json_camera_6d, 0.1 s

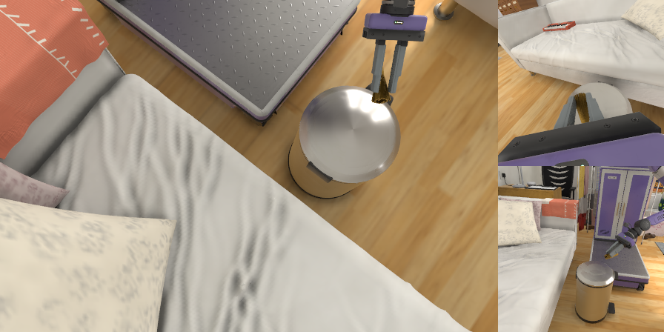R 287 -170 846, -4 92 39, -100 -5 2, 24. Camera 1306, -1 -20 -98
{"arm": {"position": [0.287, -0.170, 0.846], "rotation": [-0.037, 0.390, -0.920, -0.999, -0.050, 0.019], "gripper": 0.024}}

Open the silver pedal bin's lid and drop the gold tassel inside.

{"arm": {"position": [0.323, -0.203, 0.866], "rotation": [-0.037, 0.390, -0.920, -0.999, -0.049, 0.019], "gripper": 0.014}}
